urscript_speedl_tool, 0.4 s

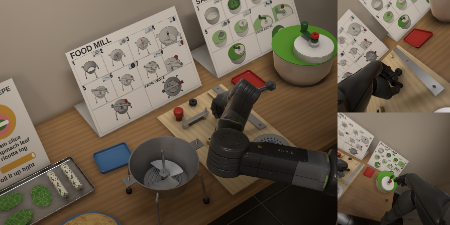R 458 907 1306, 0 100 0, -41 0 91, 96, tips 15 -12 123, 21 106 124, 4 106 125, -13 107 122, -28 104 102. L 123 1302 1303, 0 100 0, 42 0 -91, 13, tips 16 -33 125, 21 -62 125, 3 -59 126, -13 -61 121, -28 -62 109. Base. Camera 1350, -4 70 72, 100 6 0

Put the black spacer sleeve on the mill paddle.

speedl(in_tool([0.000, 0.000, 0.000, 0.00, 0.00, 0.00]), a=5) # right
rq_move(0) # right
set_thumb([0.000, 0.000, 0.000]) # right
set_index([0.000, 0.000, 0.000]) # right
set_middle([0.000, 0.000, 0.000]) # right
set_ring([0.000, 0.000, 0.000]) # right
set_little([0.000, 0.000, 0.000]) # right
speedl(in_tool([0.001, 0.002, -0.008, 0.00, 0.00, 0.00]), a=5) # left
rq_move(255) # left
set_thumb([0.002, -0.014, -0.006]) # left
set_index([0.000, 0.005, -0.002]) # left
set_middle([0.002, 0.004, -0.003]) # left
set_ring([0.000, 0.016, 0.000]) # left
set_little([0.000, 0.012, 0.000]) # left
set_base([0.000, 0.000, 0.000])
